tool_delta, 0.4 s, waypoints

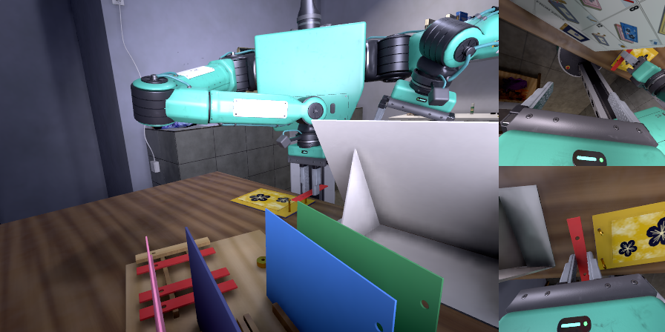R 150 242 708, 1 100 -1, -71 1 70, 21. L 339 106 625, -12 89 45, -84 -33 43, 110. Base. Camera 312, -2 23 97, 100 7 0

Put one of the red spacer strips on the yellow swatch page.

R496499506500500500479 L500501500500500500500 B500500500
